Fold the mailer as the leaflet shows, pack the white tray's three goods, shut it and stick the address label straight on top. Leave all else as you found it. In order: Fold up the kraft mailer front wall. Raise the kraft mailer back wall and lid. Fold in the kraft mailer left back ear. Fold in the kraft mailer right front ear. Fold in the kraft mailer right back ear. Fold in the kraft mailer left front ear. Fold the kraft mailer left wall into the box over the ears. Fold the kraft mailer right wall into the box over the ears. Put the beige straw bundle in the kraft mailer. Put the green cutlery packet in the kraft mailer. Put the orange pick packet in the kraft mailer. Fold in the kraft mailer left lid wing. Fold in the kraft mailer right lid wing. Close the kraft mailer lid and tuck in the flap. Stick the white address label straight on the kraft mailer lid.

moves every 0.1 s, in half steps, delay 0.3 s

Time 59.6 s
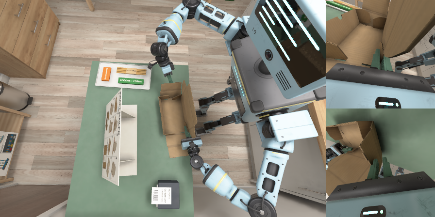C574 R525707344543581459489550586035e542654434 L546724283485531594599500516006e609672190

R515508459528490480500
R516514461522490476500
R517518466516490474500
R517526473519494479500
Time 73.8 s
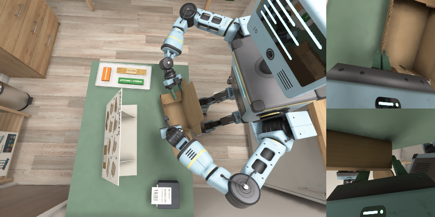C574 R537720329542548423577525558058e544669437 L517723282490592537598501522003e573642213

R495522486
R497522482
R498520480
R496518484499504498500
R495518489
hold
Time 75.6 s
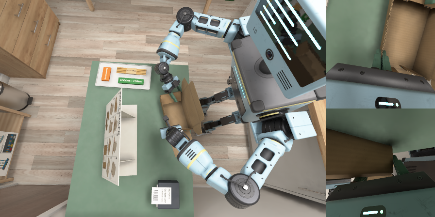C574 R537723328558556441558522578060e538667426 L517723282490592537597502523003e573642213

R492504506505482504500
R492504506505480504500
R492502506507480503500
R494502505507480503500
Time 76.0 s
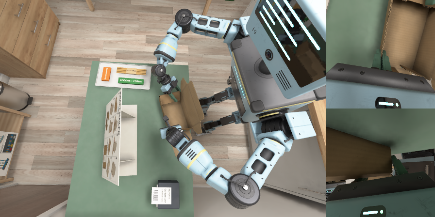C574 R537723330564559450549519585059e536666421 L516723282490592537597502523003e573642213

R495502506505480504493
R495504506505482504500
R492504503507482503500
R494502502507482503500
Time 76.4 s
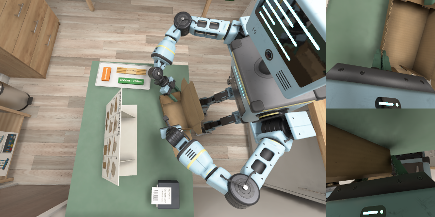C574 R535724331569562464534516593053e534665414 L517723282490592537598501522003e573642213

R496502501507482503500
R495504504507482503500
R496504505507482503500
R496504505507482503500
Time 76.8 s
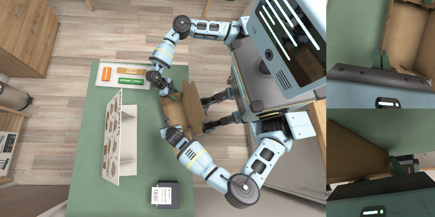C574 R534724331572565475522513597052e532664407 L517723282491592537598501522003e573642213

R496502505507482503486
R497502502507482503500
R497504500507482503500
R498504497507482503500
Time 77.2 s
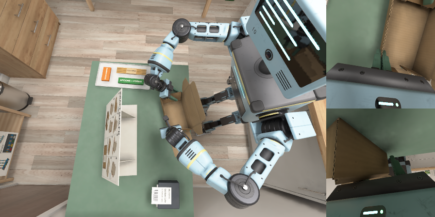C574 R534725332573567488508509599052e532663401 L517723282491592537598501521003e573642213

R495504496506480501500
R497504500506480501500
R497506502507482503500
R498506504507482503500
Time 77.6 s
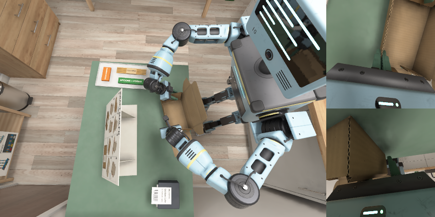C574 R533725332572569503492504600038e531663393 L517723282491592537598501521002e573642213

R498506504506482501500
R500506503504488499500
R501506502503494498470
R501504502
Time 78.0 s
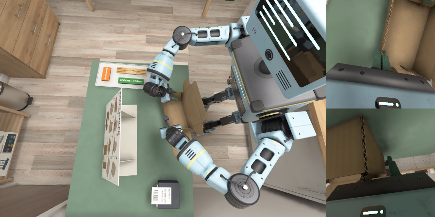C574 R532725333569571515479500598039e531662388 L517723282491592537598501521002e573642213

R502500499
R502498499
hold
R500498503500500500500
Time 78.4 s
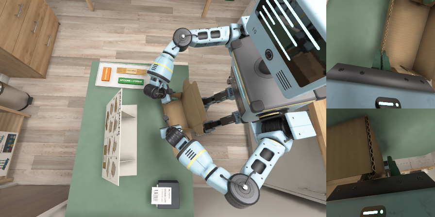C574 R532725333569570517477499597038e531662387 L517723282491592537598501521002e573642213

hold
R500500500
hold
R500500500503498500497
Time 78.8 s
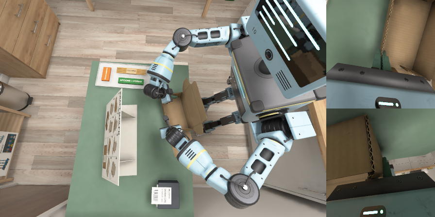C574 R532725333569570516478500597011e531662387 L517723282491592537598501521002e573642213

hold
hold
hold
hold
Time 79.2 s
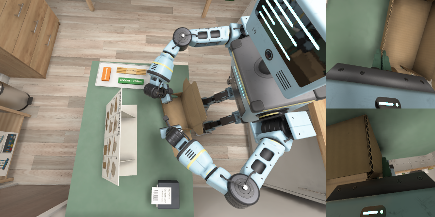C574 R532725333569570516478499598009e531662388 L517723282491592537598501521002e573642213

hold
hold
hold
hold
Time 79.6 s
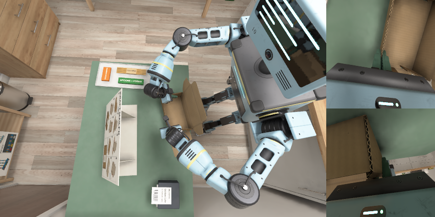C574 R532725333569570516478499598009e531662388 L517723282491592537598501521002e573642213

R499512498
R499526498
R499536498
R500542500502498499504
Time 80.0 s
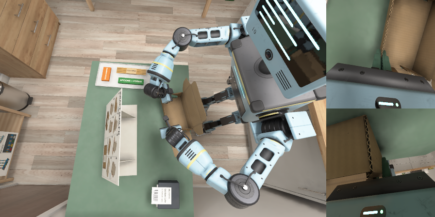C574 R532725333569570516478499598009e531662387 L517723282491592537598501521002e573642213

R502540499
hold
R503530500
hold
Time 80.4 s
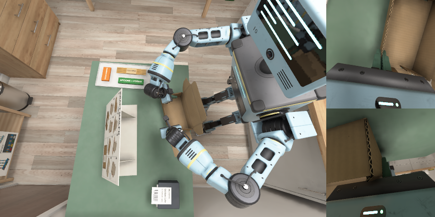C574 R532727333568572515478500598014e531663388 L517723282490592537598502521002e573642213

R504528502508498487496
hold
hold
R506526501
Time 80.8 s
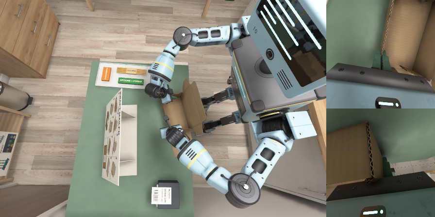C574 R532728333565575514478501598014e531662388 L517723282490592537598502521002e573642213

hold
hold
R506530501
R506534501
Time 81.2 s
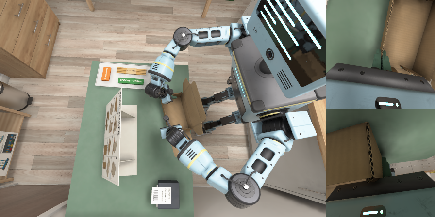C574 R532728333565575515478499598010e531662388 L517723282490592537598502521002e573642213

R506538501
R506540501504498485496
R506540501506498484500
hold
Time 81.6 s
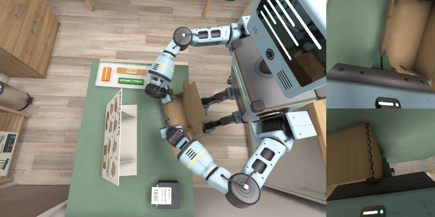C574 R532728333564575515478499598011e531662388 L517723282490592537598502521002e573642213

R493504497500500500500 L493504497500500500500
R493504497500500500504
hold
hold
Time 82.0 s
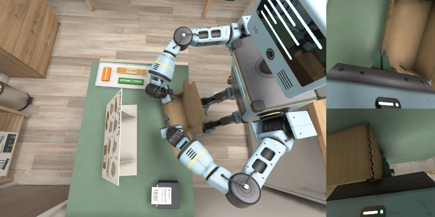C574 R531728333561578514478500597010e531661389 L517723282490592537598502522003e573642213

R504504502501498492497
R506506501503500490495
R514508502504500482500
R520510503506498474500 L501504502
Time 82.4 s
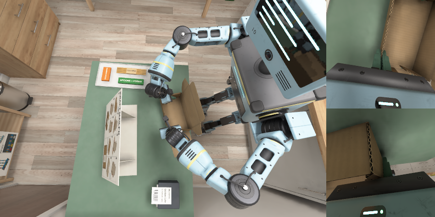C574 R530728333562577515477500597013e531661389 L516723282490592537598502522002e573642213

R518512504505498479500
hold
hold
L501504502502502499531
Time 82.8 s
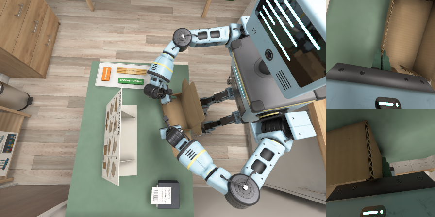C574 R531727333569571516478500597010e531663387 L516723282489592537598502522002e573642213

hold
hold
L497500500500500500500
hold
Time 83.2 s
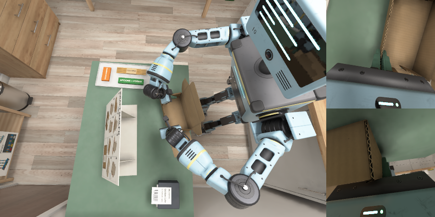C574 R531727333569571516478500597009e531663387 L517723282490592537598502521027e573642213

hold
L498490501
L498452501
L503422493503500500522
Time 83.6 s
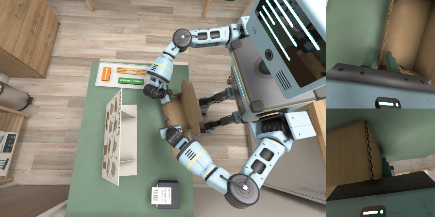C574 R531727333569571516477500597009e531663387 L516723282490592537598502521033e573642213

L520438466516500501500
L538470440528500502500
R514516502 L549492435534502503500e595544419
L552498443533502505500e596544431
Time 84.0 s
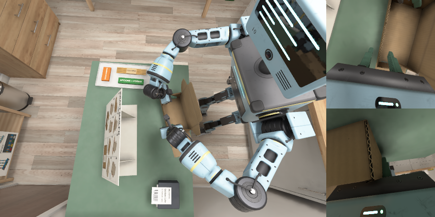C574 R531727333569571516477500597009e531663387 L518711279489590542598502521055e580639207

L558506454535500507500
L560516460536500506500
L561518466537500508500
L565524473537500508500
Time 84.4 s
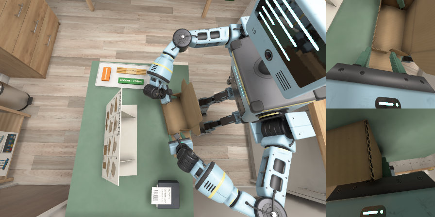C574 R531727333569571516478500597009e531664387 L532710265486574566598500521055e601650192

L561530488537500508500
L555534507536502506500
L545534529535500507500
R512516503503498488504 L534534547532500507500
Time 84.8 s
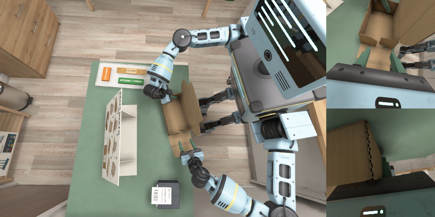C574 R531727333569571516478500597009e531664387 L545716261482551584598500521055e620660186

R508510504 L518530563522500504500e473522507
R504506502 L505522575514500502500e458520510
R502508503 L492512582e448520513
L486508577e446518514
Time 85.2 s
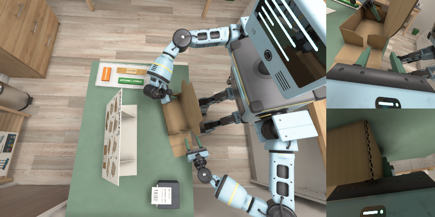C574 R532726333570570517477500597013e531664386 L552722273480532593598500521055e621666186

R502510503503500493497 L488502545
L495500514
hold
R501510502 L499500498500500500460
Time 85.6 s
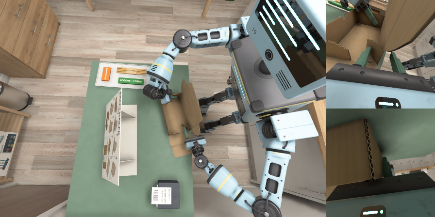C574 R532726333570569517477500597011e532664386 L550724285480531593598500521056e611670189

L500502500500500500460
L498502501500500500460
L497502500500502500461
L499500498
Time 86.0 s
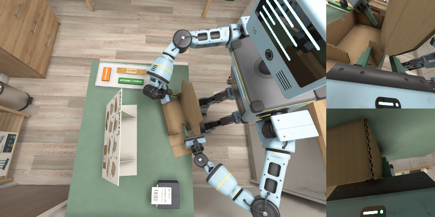C574 R532726333570569517477500597010e532664386 L550724285480531593598500521031e611670189

L499500498500500500500
hold
hold
R507514503503500493503
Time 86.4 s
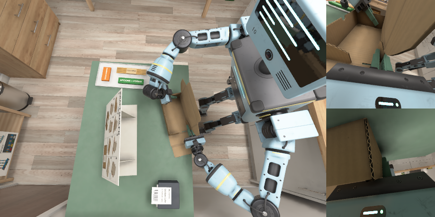C574 R532726333570569517477500597010e532664386 L549724285479531593598501522007e611670189

R510520503503502493500
R510528503503502493495
R510538503503500493497
hold
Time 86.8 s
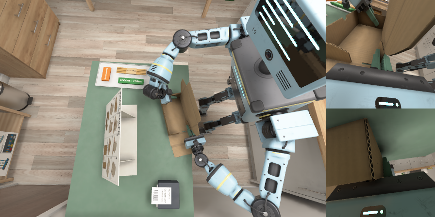C574 R532726333570569516477500597014e531664386 L549724285478531592597501523006e611670189

R511536505
hold
hold
L504500502
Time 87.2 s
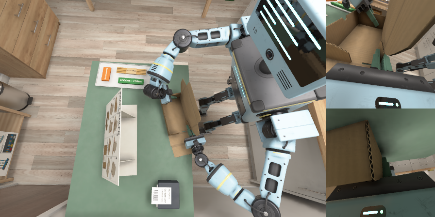C574 R531727333568572515477501597011e531664387 L549724285478531592597501523006e611670189

hold
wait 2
R514534505
R514536505
R514538505
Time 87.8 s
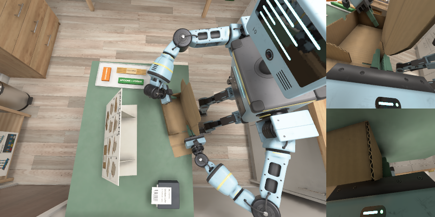C574 R531727333567572515477501597011e531663387 L549724285478531592597501523006e611670189

R514540505
hold
hold
hold
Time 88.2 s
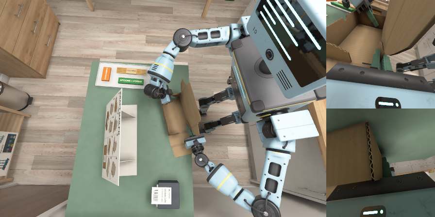C574 R531728332567573515477501597011e531663387 L549724285478531592597501523006e611670189

R516536506506500481503
R516524506
R516510506508500480494
R516508506
hold
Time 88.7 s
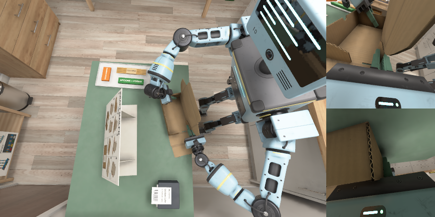C574 R531728332566573515478501597014e531663388 L549724285478531592597501523006e611670189

R512512503
hold
hold
hold
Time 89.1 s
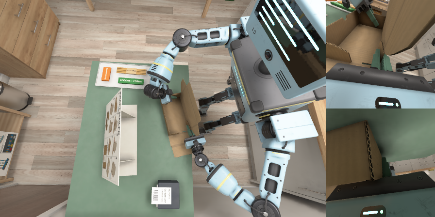C574 R532727333568571516478500597010e531663387 L549724285478531593597501523006e611670189

L504502502502506499528
hold
L500502503500504500500
L498502501
L502502486
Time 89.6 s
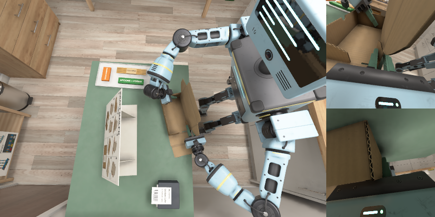C574 R532727333568571516478500597009e531664387 L550724285480531593598500521034e611670189

L506502461500500500500
L507498438499496498466
L505492428496494495500
L500486428493488490500
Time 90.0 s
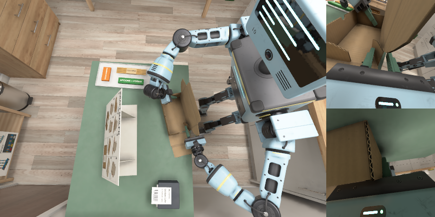C574 R532727333568571516478500597009e531664387 L550724281480531593598501521034e614669188

L494482433491480484500
L487482445488476479500
L486486456486476478500
L487492465486476478500
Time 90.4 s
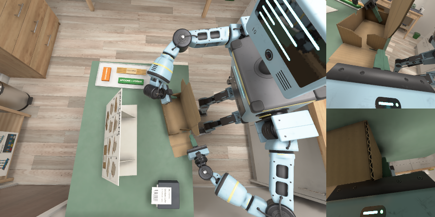C574 R532727333569571516478500598009e531664387 L551721266474537589595495530000e626665186

L489498471486474478500
L488504477486474478500
L490508483486474478500
L493510483485474476500
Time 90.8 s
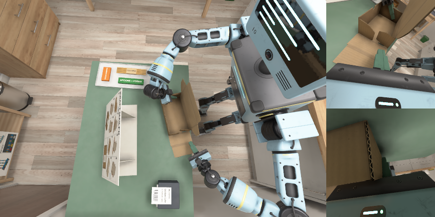C574 R532727333569571516478500598009e531664387 L548719258465551579586484549000e633661185

L493510483486476478500
L492510481486476478500
L492510481486474478500
L493510483485474476500
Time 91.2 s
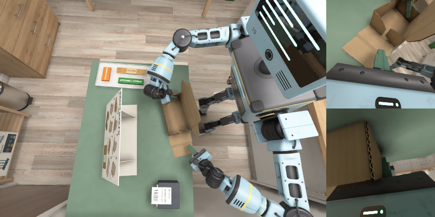C574 R532727333569571516478500598009e531664387 L547721253461566564569476568000e634661185

L494510482485474476500
L493510480486474478500e477488499
L494510482486474478500
L494510482486474478500
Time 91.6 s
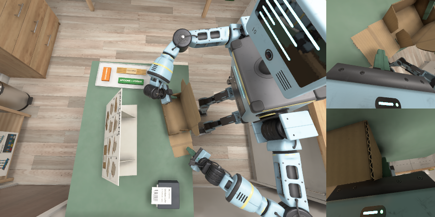C574 R532727333569571516478500598009e531664387 L546722249462578550552474581000e631660185

L496510481486474478500
L496508481485474479500
L496510481484474477500
L496510481485476476500
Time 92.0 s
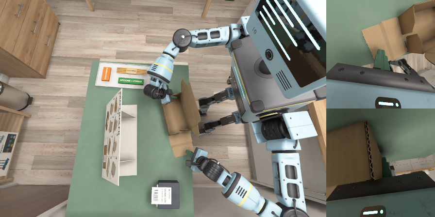C574 R532727333569571516478500598009e531664387 L545724245467588535531475592000e625657185

L497508482486476478500
L497506482486474478500
L497506482486474478500
L498508484486476478500
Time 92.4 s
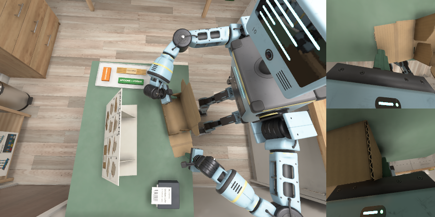C574 R532727333568571516478500598009e531664387 L544726241480596517506484598000e617655187

L498508484485476479500
L498506484486478481500e459484515
L499504488491482484500
L500504493495490489500
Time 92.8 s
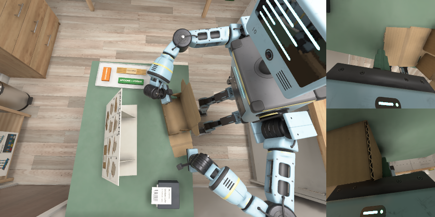C574 R532727333568571516478500598009e531664387 L544727237492600506487493599000e608653189

L499504496496496495500
hold
L498500501
hold
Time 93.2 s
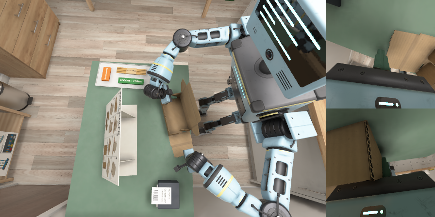C574 R532727333568571516478500598009e532663387 L544728236500600500478500598000e603651191

hold
hold
L497502500
hold
L497502500
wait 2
L496508501499500498500
L494516502496500498500
L496520501494500499500
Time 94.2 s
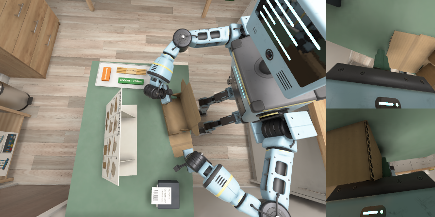C574 R532727333569571516478500598009e532663387 L544728236500600500478500598000e603651191

L497520502
L497514507497500500500
L497508512
L496508518
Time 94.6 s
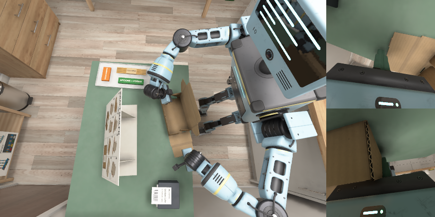C574 R532727333569571516478500598009e532663387 L543731236501600497478503598000e600652192

L495506521
L496496515507502500500
L497484507511502502500
L495474504521500505500
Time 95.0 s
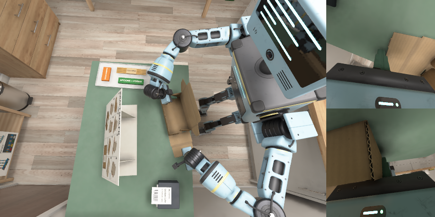C574 R532727333568571516478500598009e532663387 L543731237501600496478504597000e598652193

L495474506527500507500
L496482505529500506500
L497492507526500506500
L496498505526500506500
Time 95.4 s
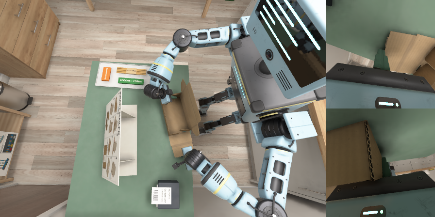C574 R532727333569571516478500598009e532663387 L543728239499600507478493597000e604653191

L498500504526500506500
L498500504526500506500
L498498504526500506500
L497500507528500505500
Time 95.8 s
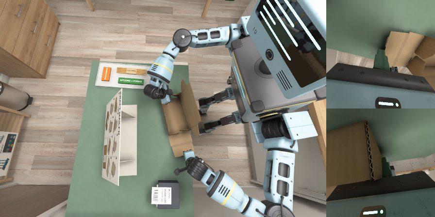C574 R532727333569571516478500598009e532663387 L542726239494595529479470593000e612655188

L497502507529500506500
L497500507529500506500
L496500505529500506500
L498502504531500505500
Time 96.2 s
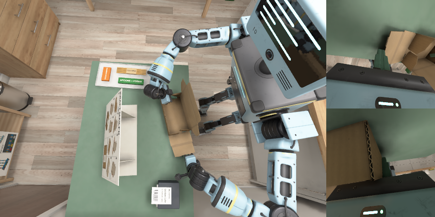C574 R532727333569571516478500598009e532663387 L542726240489587548481451585000e617658187

L497502507532500507500
L496498515532500507500
L493490527531500505500
L491468531515508494500e474492504
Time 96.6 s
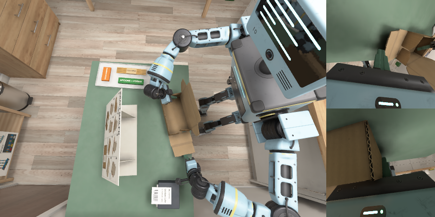C574 R532727333569571516478500598009e532663387 L542726241486573567484432571000e621661186

L492446530496518484500
L491438531482520478500
L491448529479518478500
L494468516487510485500
